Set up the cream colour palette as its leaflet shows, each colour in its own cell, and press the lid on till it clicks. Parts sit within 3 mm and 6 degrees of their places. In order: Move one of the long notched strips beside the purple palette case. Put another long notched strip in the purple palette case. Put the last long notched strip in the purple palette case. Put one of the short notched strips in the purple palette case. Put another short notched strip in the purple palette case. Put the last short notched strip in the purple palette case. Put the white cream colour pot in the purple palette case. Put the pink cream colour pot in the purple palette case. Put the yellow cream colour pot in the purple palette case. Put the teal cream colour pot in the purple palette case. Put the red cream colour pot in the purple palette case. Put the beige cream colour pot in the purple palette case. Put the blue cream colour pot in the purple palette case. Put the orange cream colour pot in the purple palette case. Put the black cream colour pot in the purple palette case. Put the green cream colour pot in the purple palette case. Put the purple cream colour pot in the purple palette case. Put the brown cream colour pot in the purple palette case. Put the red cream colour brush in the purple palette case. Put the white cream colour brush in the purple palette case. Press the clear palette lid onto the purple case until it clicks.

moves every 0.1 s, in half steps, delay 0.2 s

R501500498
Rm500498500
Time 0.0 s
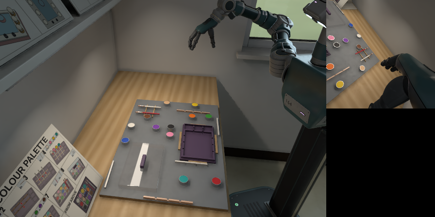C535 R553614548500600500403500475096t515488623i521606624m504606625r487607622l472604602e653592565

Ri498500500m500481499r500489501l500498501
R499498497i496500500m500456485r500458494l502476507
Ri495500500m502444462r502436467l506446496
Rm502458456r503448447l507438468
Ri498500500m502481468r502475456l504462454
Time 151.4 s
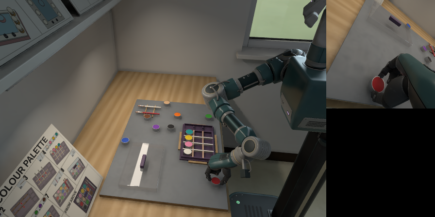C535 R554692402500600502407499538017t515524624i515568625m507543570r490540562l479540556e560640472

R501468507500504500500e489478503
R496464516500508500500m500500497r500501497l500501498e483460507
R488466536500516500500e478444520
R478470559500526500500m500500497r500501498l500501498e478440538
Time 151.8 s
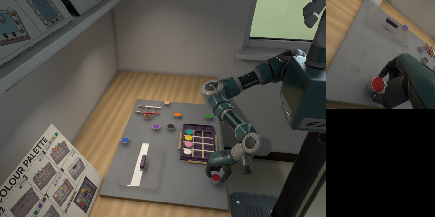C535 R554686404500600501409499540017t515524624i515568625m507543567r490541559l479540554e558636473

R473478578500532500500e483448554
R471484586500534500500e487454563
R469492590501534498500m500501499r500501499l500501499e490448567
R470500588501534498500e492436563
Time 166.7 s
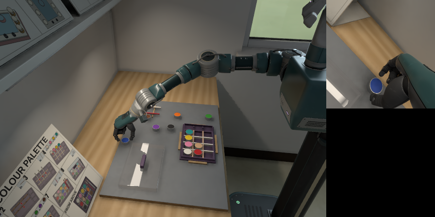C535 R461691459500600502401501487024t515520624i516574625m506544574r490540566l478539560e554616500

Rt500504500i500495500
Rt500503499i500496499
Rt501509498i501491498m500500498r500500498l500500498
Rt501516496i502485496m500500497r500500497l501500497
Rt501517496i502484496m500500497
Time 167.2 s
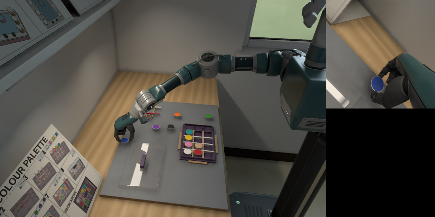C535 R461692460500600502401500487019t515523624i515570625m506544574r490540566l478539559e554616500

Rt501518496i502483496m500500497r500500497l501501497
Rt501517496i502483495m500500497r500500497
Rm500500497l501500498
R504498497m500500497r500500497l500500498
hold
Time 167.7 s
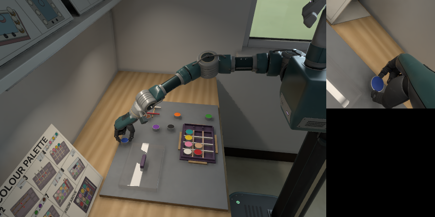C535 R461692459500600502401500487017t515524624i515569625m506544569r490540561l479540555e554616499

Rm500500497r500501497l500500498
hold
Rm500500497l500501498
Rm500501498r499501499
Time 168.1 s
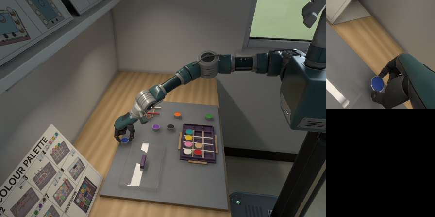C535 R461692459500600502401500487018t515524624i515569625m506544566r490540558l479540553e554616500

R504492497
R505480498
R505466498m500500499r500501499l500501499
R507454499500502500500
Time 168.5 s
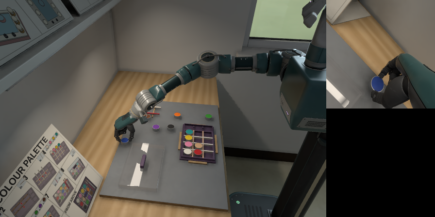C535 R461691459500600501401500487018t515524624i515569625m506545563r490541557l478541552e554615500

R523448499500510500500
R550446499500520500500
R577454500500528500500
R595462500500534500500e520432544
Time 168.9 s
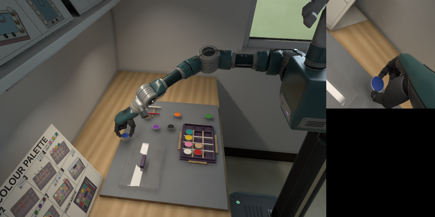C535 R464682459500600501400500492018t515524624i515569625m506545563r490542556l478542551e555606506

R606474501501536498500
R610480501501536498500
R610488501501536498500
R610492501499536497500
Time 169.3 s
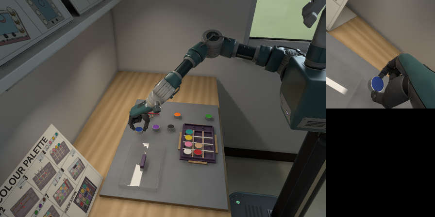C535 R483674460499600501401499516018t515524624i515569625m506545563r490542556l478542551e560594515

R610498501500536496500
R611502499502536496500
R611506499501536498500
R611508499501536498500
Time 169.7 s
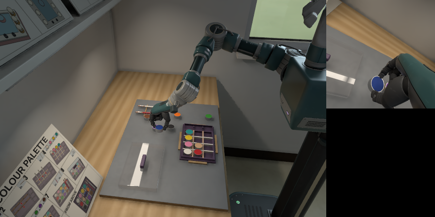C535 R505673460499600501408499540018t515524624i515569625m506545563r490542556l478542551e562590518

R610514501502538496500
R608522500502538496500
R599530500501536498500
R588538501501534498500e484530474
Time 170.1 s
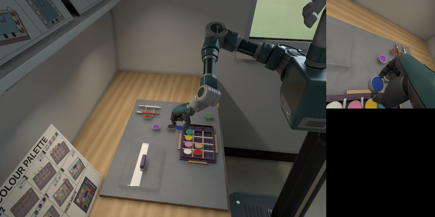C535 R528674460499600501422499563018t515524624i515569625m506545563r490542556l478542551e561591517

R564538499502528496500
R538534497502518496500
R517524498501508498500
hold
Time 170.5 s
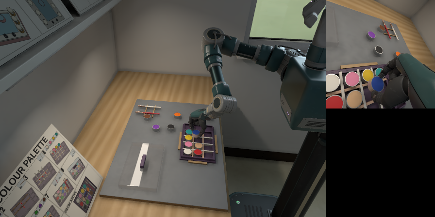C535 R543681460500600501437499578018t515524624i515569625m506545563r490542556l478542551e558597512

hold
hold
hold
hold
R499502497
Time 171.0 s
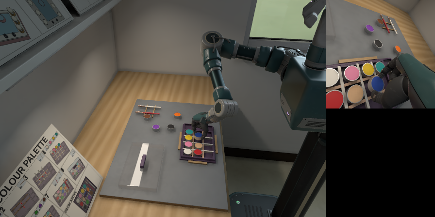C535 R544684460500600501439499579018t515524624i515569625m506545563r490542556l478542551e558598512

hold
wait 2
R503504499
R505512498
R505516498503502499500
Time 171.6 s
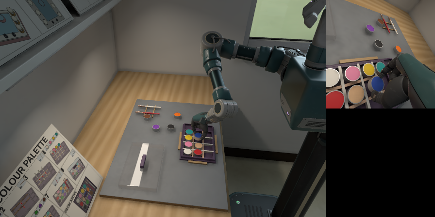C535 R544684460500600501439499579018t515524624i515569625m506545563r490542556l478542551e558599512

R503516499
R501514498500500500500
R501510498
R501506498
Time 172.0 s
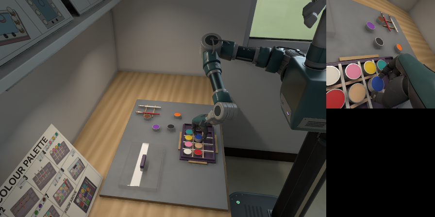C535 R545687460501600503440498580018t515524624i515569625m506545563r490542556l478542551e557601511

hold
hold
hold
R504498497t501515497i502486497r500501500
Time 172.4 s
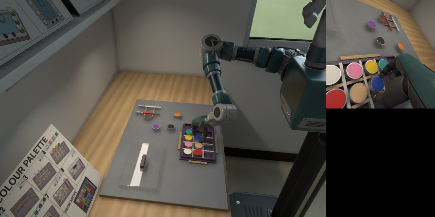C535 R544689460501600502439499579018t515524624i515569625m506545563r490542556l478542551e557602511

Rt501506499i501494499
R501496498t500499500i500501500r500499500
R501494498t500499500i500501500r500499500
R501486498t500498500i500501500
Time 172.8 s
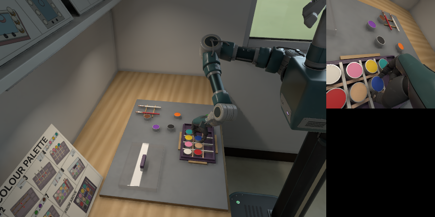C535 R545688460501600502439499579019t515523624i515570625m506545563r490543556l478542551e557602511

R502478501t500501500i500499500
R498470508t500498500i500501500
R491466522i500502500m500500501l500500501
R479468545t500494500i500507500m500499504r500500503l500499503
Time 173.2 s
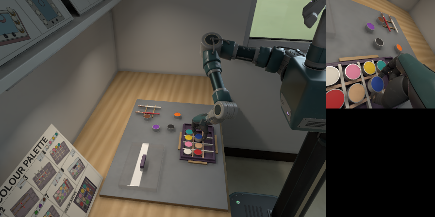C535 R544684461501600502439499579021t515522625i515571625m506545563r490542556l478542551e558599512

R469472567t500495500i500505500m500498507r500499503
R464480582m500498507r500499507l501498505
R460486590t500499500m500500506l500500503
R459492591m500501505l500500503
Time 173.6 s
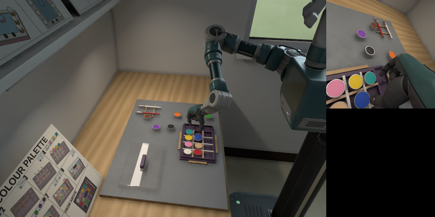C535 R539679474501600502439499580028t515516624i515577625m506543569r490541560l478540554e565593525

R459498591r500500502l500500503
R460502590r500500502l500500502
R460508590501500503500e545500548
R463514580r500500502l501500501e540508544
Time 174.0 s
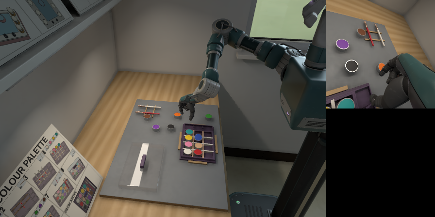C535 R530678494501600502439500580029t515516625i515577625m506544574r490541564l478540558e576592539

R469520567e535532541
R481522544e522536527
R490520524l500499501
R496512507
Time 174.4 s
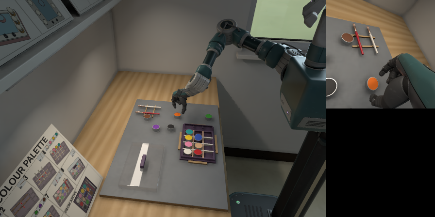C535 R524682509501600502439499579029t515516625i515577625m506544574r490541566l479540559e583596547

hold
hold
hold
R502494496
R502490496
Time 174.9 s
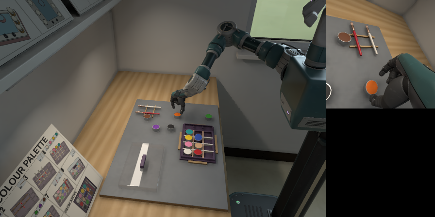C535 R523684510501600502439499579029t515516625i515577625m506544574r490540566l478539560e583597547

hold
hold
hold
R504490493
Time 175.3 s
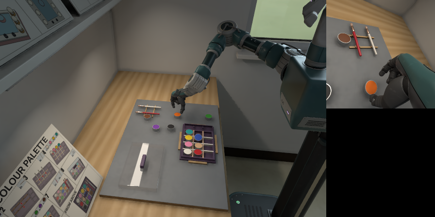C535 R523683510500600502439499579029t515516625i515577625m506544574r490540566l478539560e583597547

R508480484
R518472462
R527472440
R538476418
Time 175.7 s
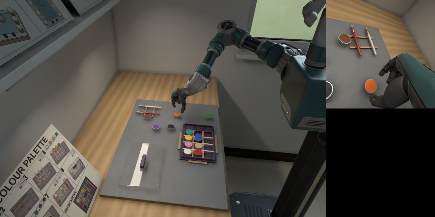C535 R525680506500600502439499580029t515516625i515577625m506544574r490541566l478539560e582595547

R543484410
R546490404498500499500
R546496404e450500440
R546500404
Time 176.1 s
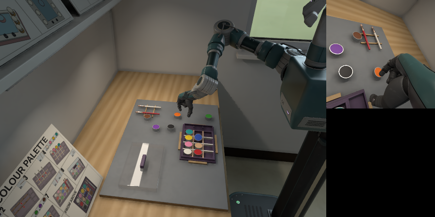C535 R532676488500600501439499579029t515516625i515577625m506544574r490540566l478539560e574594538

R543504405
R541508413
R535514424
R525516448
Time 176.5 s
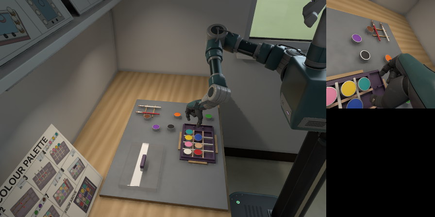C535 R541677469500600501439499580029t515516625i515577625m506544574r490540566l478539560e563596523

R514516469
R506510488
hold
hold
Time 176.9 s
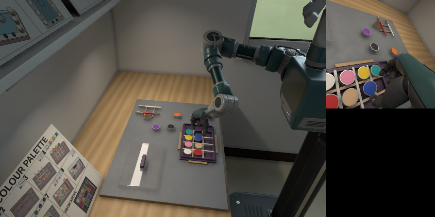C535 R544680461500600501439499579029t515516625i515577625m506544574r490540566l478539560e559599515

hold
R501512498
R501524498
R502532501
R502532501t500503500i500497500
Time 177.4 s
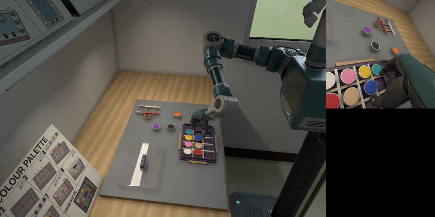C535 R544682462500600501439499579029t515516625i515577625m506544574r490540566l478539560e559601515

R503526499t500505500i500495500
R502518496t500505500i500495500
R502510496t500505500i500495500
Rt500505500i500494500
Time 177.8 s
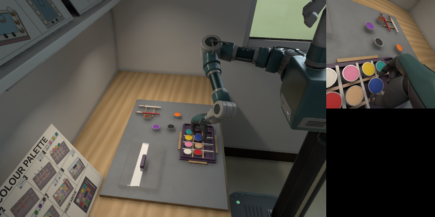C535 R544688462500600501439499579023t515520625i515573626m506544574r490540566l478539560e558604514

Rt500501500
Rt500503499i500496499
Rt501510498i501490498m500500498r500500498l501500498
Rt501517496i502485496m500500497r500500497
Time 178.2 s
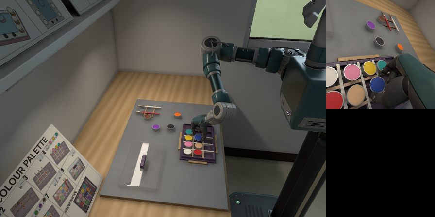C535 R544688462500600501439499579021t515521625i515570626m507544574r490540566l478539560e558605514

Rt501518496i502484496m500500497l501500497
Rt501519495i502483495m500500497r500500497l501500497
Rm500500497r500500497
Rm500500497r500500497l500500498
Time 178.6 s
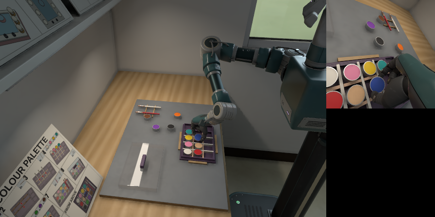C535 R544688462500600501439499579018t515523624i515569625m507544571r490540563l479539557e558605514

R503502499t501513497m500500497r500500497l500500498
R503496499
R503488499t501514496m500500497r500500497l500501498
R503480499t501516496i502486496m500500497l500501498
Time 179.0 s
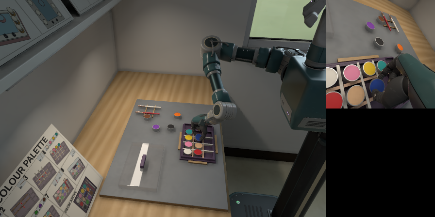C535 R544688462500600501439499579013t515527624i515565624m507544567r491540560l479539554e558604515

R503476499
R501478498m500501498r499501498l500501499
R502480496
R502488496
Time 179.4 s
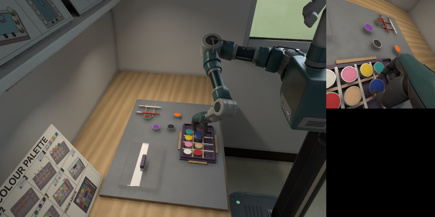C535 R544683462500600501439499579013t515527624i515565624m507544564r490540558l479540552e559602515

Rt502516496r500502499l500501499
hold
hold
R505502503492500498500
R510504507483500498500
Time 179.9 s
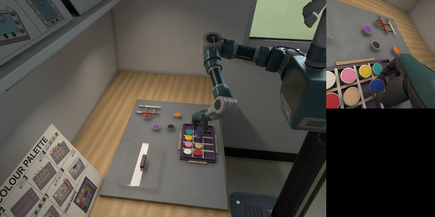C535 R544682462500600501439499579013t515527624i515565625m507545563r490543556l478542551e559601515

R511506513474500498500
R513506514470500498500
R515508515466500496500
R516510513466500496500
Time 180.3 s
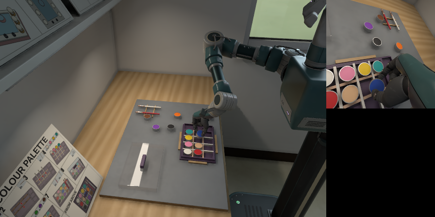C535 R546683464502599485440513579013t515527624i515565625m507545563r490543556l478542551e565602527

R514510512470500498500
R511510510476500499500
R508508506482500500500
R505506503489500499500
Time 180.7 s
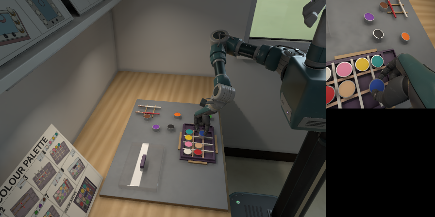C535 R549685466504593464440531574013t515527624i515565625m507545563r490543556l478542551e575606541

R504504500
R503502499498500499500
hold
R501498498
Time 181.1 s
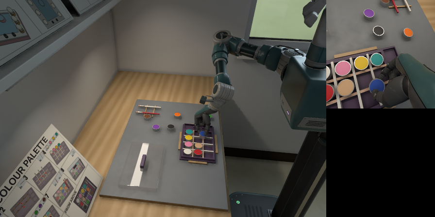C535 R550687466504591459440535572013t515527624i515565625m507545563r490543556l478542551e578607544

Rt502512497i502489498
Rt501504499i501496499
Rt500499500i500501500
Rt500499500
